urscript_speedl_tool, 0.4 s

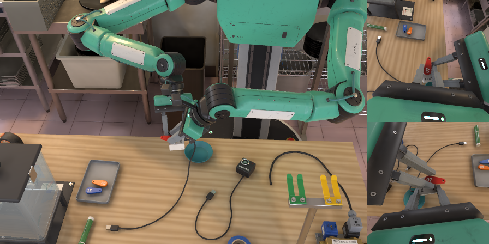R -61 891 791, 4 79 -62, -100 0 -7, 44. L -66 865 763, -62 77 13, 19 -1 98, 21. Camera 1005, -3 73 69, 100 4 0

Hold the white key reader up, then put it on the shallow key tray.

speedl(in_tool([0.000, 0.000, 0.000, 0.00, 0.00, 0.00]), a=5) # right
rq_move(176) # right
speedl(in_tool([-0.012, 0.000, 0.013, 0.00, 0.00, 0.00]), a=5) # left
rq_move(255) # left
